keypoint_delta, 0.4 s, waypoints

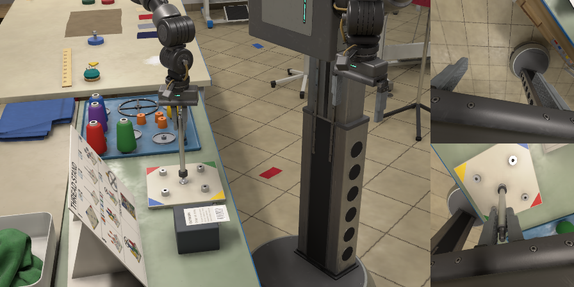R -128 773 1578, -1 100 0, -100 -1 5, 15. L 302 572 1232, 0 100 0, -61 0 79, 110. Base. Camera 984, -2 47 88, 100 3 0

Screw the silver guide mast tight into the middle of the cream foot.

R500512500484500501515500499 L500500500 B500500500
